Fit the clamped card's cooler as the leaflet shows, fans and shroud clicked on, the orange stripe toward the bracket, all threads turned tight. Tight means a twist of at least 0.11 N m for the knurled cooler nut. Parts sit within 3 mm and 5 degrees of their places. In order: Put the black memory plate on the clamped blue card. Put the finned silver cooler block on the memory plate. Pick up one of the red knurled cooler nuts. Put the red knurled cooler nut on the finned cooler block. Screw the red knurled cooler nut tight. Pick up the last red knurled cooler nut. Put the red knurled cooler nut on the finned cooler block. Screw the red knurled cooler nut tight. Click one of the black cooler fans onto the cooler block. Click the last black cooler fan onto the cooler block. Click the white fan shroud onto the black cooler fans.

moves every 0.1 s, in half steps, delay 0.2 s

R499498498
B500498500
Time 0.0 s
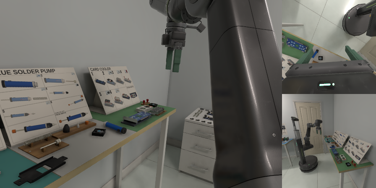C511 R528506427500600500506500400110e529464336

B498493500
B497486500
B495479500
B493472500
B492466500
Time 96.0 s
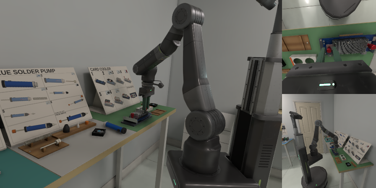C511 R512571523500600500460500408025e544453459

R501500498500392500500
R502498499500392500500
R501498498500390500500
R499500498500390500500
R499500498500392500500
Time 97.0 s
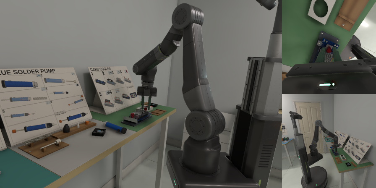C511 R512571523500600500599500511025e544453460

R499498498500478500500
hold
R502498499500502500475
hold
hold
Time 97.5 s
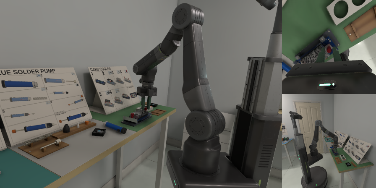C511 R512571523500600500588500547025e544453459

hold
R501500498
hold
R501500498502506499500
R501500498502546499500
R501500498500588500500
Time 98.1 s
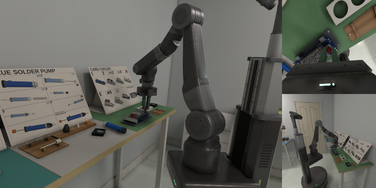C511 R512571523500600499588500547015e544453460

R501500498500606500500
R501500498500608500500
R501500498500608500500
R501500498500608500500
R501500498500610500500
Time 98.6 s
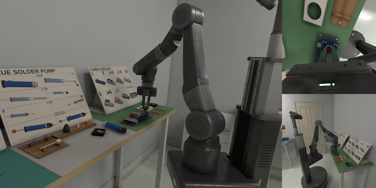C511 R512571523500600500599500483015e544453459

R501500498500610500500
R501500498500608500500
R499500498500608500500
R499500498500610500500
R499500498500610500500
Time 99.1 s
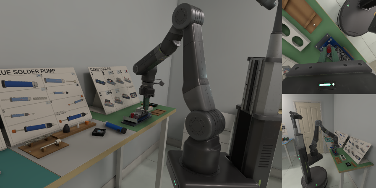C511 R512571523500600500535500406015e544453459

R499500498500608500500
R499500498500608500500
R500500500500610500500
R502500499500610500500
R502500499500608500500
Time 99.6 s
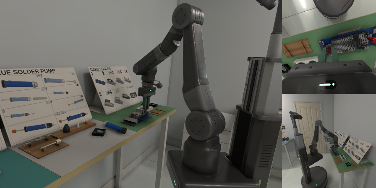C511 R512571523500600500429500429015e544453459

R502500499500608500500
R502500499500610500500
R502500499500610500500
R502500499500610500500
R502500499500608500500
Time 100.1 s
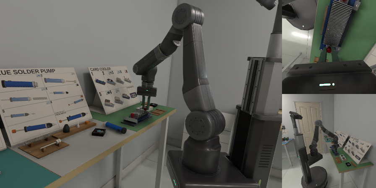C511 R512571523500600500403500526015e544453460

R502500499500608500500
R502500499500610500500
R502500499499610498500
R502500499499608498500
R501500498500608500500
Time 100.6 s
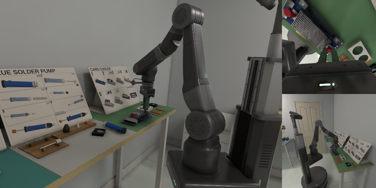C511 R512571523499600500464500593015e544453460

R501500498502602499510
R501500498500564500500
R501500498500522500500
hold
hold
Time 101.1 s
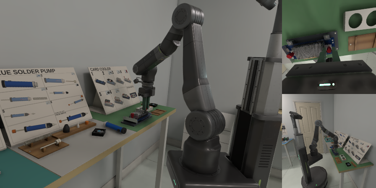C511 R512571523500600500559500581025e544453460

hold
R501498498500456500500
R501498498500414500500
R500498500500402500500
R500498500500402500500
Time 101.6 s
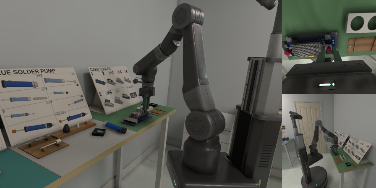C511 R512571523500600500549500587025e544453460

R499500498500400500500
R501500498500400500500
R501498498500400500500
R501498498500400500500
R499500498500400500500
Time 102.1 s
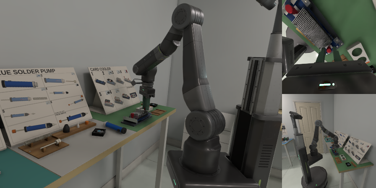C511 R512571523500600500449500586025e544453460

R499500498500402500500
R499498498500402500500
R501498498500400500500
R501498498500400500500
R501498498500400500500
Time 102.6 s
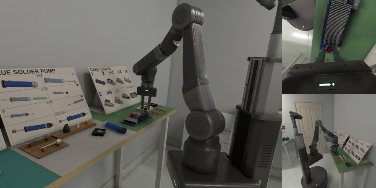C511 R512571523500600500400500509025e544453460

R499500498500400500500
R499500498500400500500
R499498498500402500500
R501498498500402500500
R502500499500400500500
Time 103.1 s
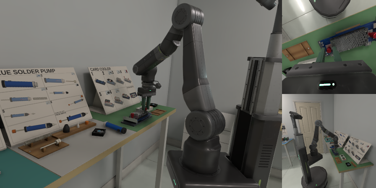C511 R512571523500600500436500423025e544453460

R502500499500406500500
R499498498500442500500
hold
hold
R501500498500500500475
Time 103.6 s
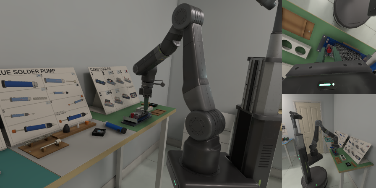C511 R512571523500600500503500400025e544453460

hold
hold
hold
hold
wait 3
R499498498502508499500
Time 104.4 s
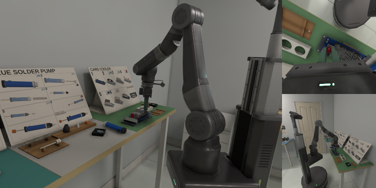C511 R512571523500600500503500400015e544453460

R499498498502542499500
R499498498500580500500
R499498498500596500500
R499498498500600500500
R500498500500600500500
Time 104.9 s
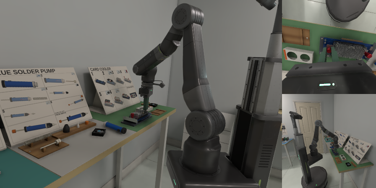C511 R512571523500600500463500407015e544453460

R500498500500600500500
R500498500502600499500
R501498498502600499500
R501498498500600500500
R501498498500602500500
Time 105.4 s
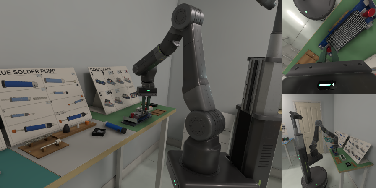C511 R512571523501600500403501476015e544453460

R501498498500602500500
R501498498500600500500
R501498498500600500500
R501498498502602499500
R501498498502602499500
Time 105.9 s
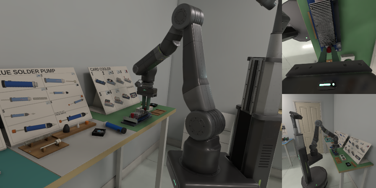C511 R512571523500600499424501565015e544453460

R499498498500600500500
R499500498500600500500
R501500498500602500500
R501500498500600500500
R501498498500594500510
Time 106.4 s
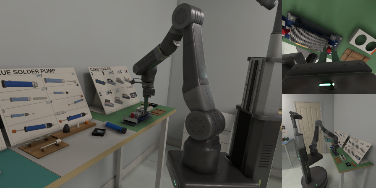C511 R512571523500600500510500600015e544453460

R499498498500560500500
hold
hold
hold
hold
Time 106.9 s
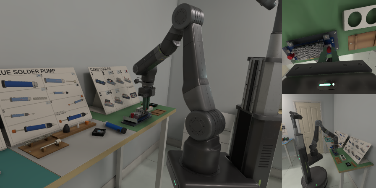C511 R512571523500600500560500580021e544453460

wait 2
R498480494500496500500
R492462486500490500535
R472460460502468499500
R450472435500444500500
R440486421500432500500
